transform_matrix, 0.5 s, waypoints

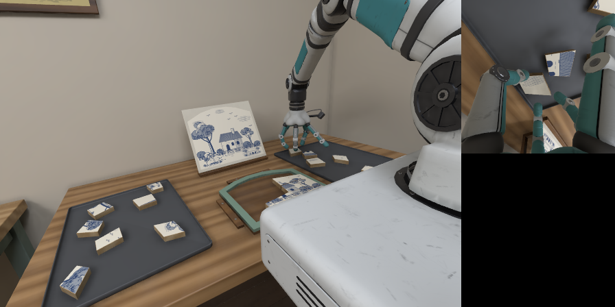R 659 -288 46, 0 0 -100, -15 99 0, 61, tips 0 -38 146, 113 -37 129, 23 31 146, -23 31 147, -113 -37 129. Base. Camera -8 317 341, 86 -38 -34, -43 -90 -9
matrix: -0.988 -0.154 0.000 0.659 -0.154 0.988 -0.002 -0.288 0.000 -0.002 -1.000 0.046; gripper: 0.061; thumb: 0.000 -0.038 0.146; index: 0.113 -0.037 0.129; middle: 0.023 0.031 0.146; ring: -0.023 0.031 0.147; little: -0.113 -0.037 0.129
base: 0.000 0.000 0.000

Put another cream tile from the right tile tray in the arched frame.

matrix: -0.988 -0.154 -0.001 0.661 -0.154 0.988 -0.001 -0.288 0.001 -0.001 -1.000 0.022; gripper: 0.052; thumb: 0.000 -0.034 0.146; index: 0.113 -0.036 0.129; middle: 0.020 0.027 0.146; ring: -0.020 0.027 0.147; little: -0.112 -0.037 0.129
